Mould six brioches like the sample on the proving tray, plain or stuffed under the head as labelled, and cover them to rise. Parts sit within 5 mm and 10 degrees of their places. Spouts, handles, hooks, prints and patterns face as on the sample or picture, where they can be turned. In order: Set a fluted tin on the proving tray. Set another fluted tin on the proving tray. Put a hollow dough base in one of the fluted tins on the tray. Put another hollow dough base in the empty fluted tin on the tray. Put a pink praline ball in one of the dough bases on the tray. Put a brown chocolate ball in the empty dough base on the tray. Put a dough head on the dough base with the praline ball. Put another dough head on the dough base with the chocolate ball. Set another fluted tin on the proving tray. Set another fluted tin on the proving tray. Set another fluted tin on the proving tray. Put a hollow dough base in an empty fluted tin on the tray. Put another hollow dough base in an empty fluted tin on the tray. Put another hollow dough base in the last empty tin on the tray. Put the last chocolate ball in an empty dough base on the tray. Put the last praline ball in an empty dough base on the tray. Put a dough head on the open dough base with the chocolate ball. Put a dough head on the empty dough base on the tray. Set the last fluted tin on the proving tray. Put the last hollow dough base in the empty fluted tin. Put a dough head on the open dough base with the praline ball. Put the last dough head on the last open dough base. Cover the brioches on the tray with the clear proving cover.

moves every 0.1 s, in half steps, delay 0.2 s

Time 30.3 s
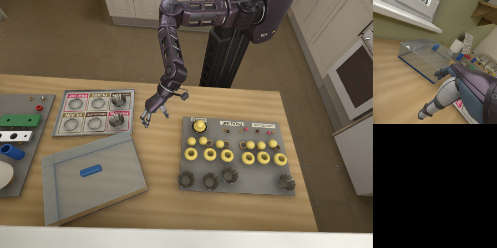C561 R488665343506597476415493448080t512493604i520586605m505586605r492534555l482533550e494613431

R621500472503474503500
R622500470504474501500
R621498469503476500500
R622500470501476501500
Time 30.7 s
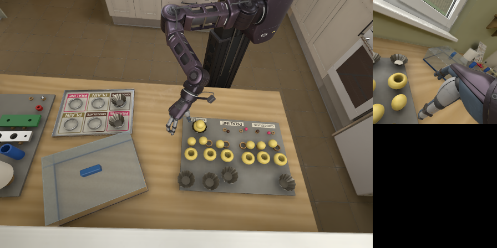C561 R511665337508597479425492434080t512493604i520586605m505586605r492534555l482533550e496614422

R622500470501474501500
R622500470501474501500
R622498470501474501500
R622498470501474501500
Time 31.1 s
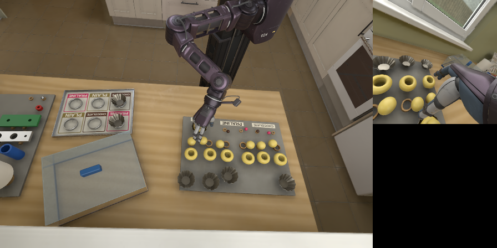C561 R535666332511598482438492422080t512493604i520586605m505586605r492534555l482533550e503616409

R621498472503474503500
R622498470503474503500e563508430
R622500470501474501500e569506433
R622498470501476501500e573506437
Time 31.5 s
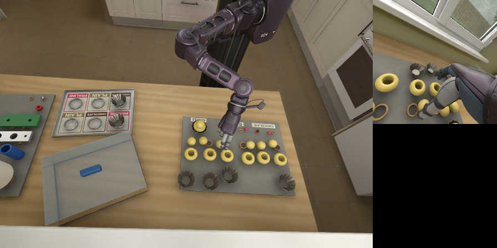C561 R559665326512598486453493412080t512493604i520586605m505586605r492534555l482533550e514619395

R621500472501476501500e577508442
R622498473501474501500e581506446
R621500472501474501500e584506452
R621500472501474501500e587506457
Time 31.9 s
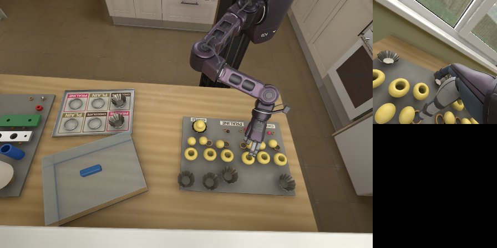C561 R583666320512599490468494405080t512493604i520586605m505586605r492534555l482533550e529620383

R612512475501478501500e585506464
R596528479500484500500
R568540487500490500500
R533544496
